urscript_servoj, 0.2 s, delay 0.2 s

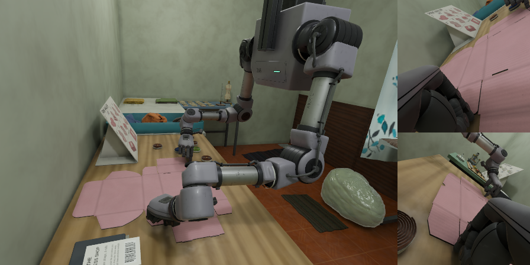R joints -13 20 107 69 -79 -79, 324 -207 792, 5 25 -97, 16 95 26, 0, tips 21 44 80, 20 45 124, 5 44 75, -11 40 66, -27 38 60. L joints 8 11 86 58 -71 -69, 490 199 792, 12 -22 -97, -47 84 -26, 0, tips 21 -44 80, 20 -43 123, 5 -44 74, -11 -40 67, -27 -38 60. Torso joints 678. Base. Camera 544 727 1256, -26 -92 -31, -97 25 6
servoj([-0.2292, 0.3415, 1.8590, 1.2124, -1.3849, -1.3726]) # right
rq_move(255) # right
set_thumb([0.021, 0.044, 0.080]) # right
set_index([0.020, 0.045, 0.124]) # right
set_middle([0.005, 0.044, 0.075]) # right
set_ring([-0.011, 0.040, 0.066]) # right
set_little([-0.027, 0.038, 0.060]) # right
servoj([0.1380, 0.1851, 1.4965, 1.0076, -1.2321, -1.1967]) # left
rq_move(255) # left
set_thumb([0.021, -0.044, 0.080]) # left
set_index([0.020, -0.043, 0.123]) # left
set_middle([0.005, -0.044, 0.074]) # left
set_ring([-0.011, -0.040, 0.067]) # left
set_little([-0.027, -0.038, 0.060]) # left
set_torso([0.678])
set_base([0.000, 0.000, 0.0000])

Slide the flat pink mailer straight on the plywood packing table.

servoj([-0.2387, 0.3524, 1.8939, 1.2175, -1.3882, -1.3441]) # right
set_thumb([0.021, 0.044, 0.081]) # right
set_index([0.021, 0.051, 0.125]) # right
servoj([0.1270, 0.1858, 1.5368, 1.0035, -1.2429, -1.1669]) # left
set_thumb([0.022, -0.045, 0.081]) # left
set_index([0.021, -0.054, 0.126]) # left
set_base([0.000, 0.000, -0.0002])
